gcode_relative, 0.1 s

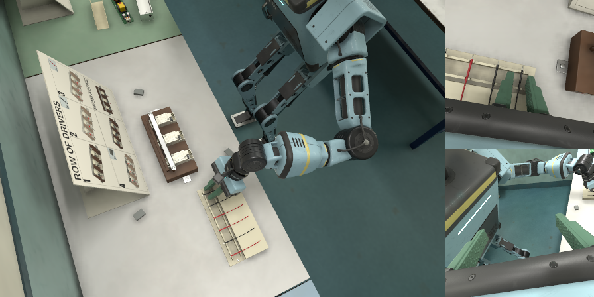R 367 -78 349, -44 82 -35, 89 44 -10, 110. L 586 447 28, 56 -2 -83, -4 -100 -1, 20. Base. Camera 772 707 1005, -27 -34 -90, -88 46 9

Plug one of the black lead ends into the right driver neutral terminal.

T2 G91 G1 X0.4 Y-0.3 Z0.5
